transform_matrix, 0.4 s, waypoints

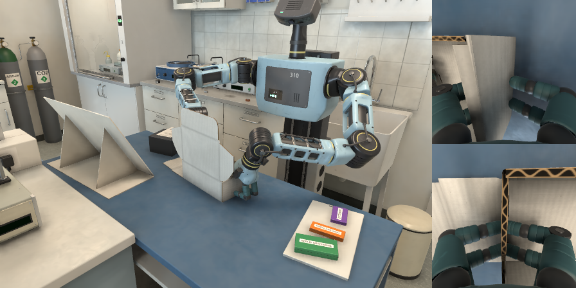R 470 -147 880, 1 0 -100, 12 99 0, 0, tips 19 -6 107, 19 6 106, -19 6 106, -19 -6 106. L 492 56 891, -5 -42 -91, 12 90 -42, 12, tips 19 14 109, 19 -14 110, -19 -14 110, -19 15 110. Base. Camera 1176 582 1407, -69 -62 -38, -67 74 1
right matrix: -0.992 0.124 0.007 0.470 0.124 0.992 -0.005 -0.147 -0.008 -0.004 -1.000 0.880; gripper: 0.000; thumb: 0.019 -0.006 0.107; index: 0.019 0.006 0.106; middle: -0.019 0.006 0.106; ring: -0.019 -0.006 0.106
left matrix: -0.992 0.115 -0.047 0.492 0.125 0.900 -0.418 0.056 -0.006 -0.420 -0.907 0.891; gripper: 0.012; thumb: 0.019 0.014 0.109; index: 0.019 -0.014 0.110; middle: -0.019 -0.014 0.110; ring: -0.019 0.015 0.110
base: 0.000 0.000 0.000

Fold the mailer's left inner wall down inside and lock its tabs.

right matrix: -0.993 0.120 0.000 0.470 0.120 0.993 -0.005 -0.148 -0.001 -0.005 -1.000 0.869; gripper: 0.001; thumb: 0.019 0.003 0.099; index: 0.019 -0.009 0.094; middle: -0.019 -0.009 0.093; ring: -0.019 0.009 0.093
left matrix: -0.992 0.117 -0.049 0.492 0.127 0.902 -0.413 0.056 -0.005 -0.416 -0.909 0.890; index: 0.019 -0.014 0.108; middle: -0.019 -0.014 0.109; ring: -0.019 0.014 0.110
base: 0.000 0.000 -0.001
